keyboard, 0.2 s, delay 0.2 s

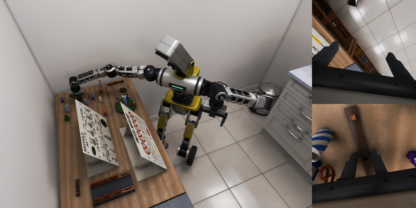R -641 1120 1142, -15 98 10, -93 -10 -35, 34. L 295 832 682, 0 100 0, 91 0 -41, 110. Base. Camera 1147, 0 72 70, 100 1 0

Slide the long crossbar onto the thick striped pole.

-
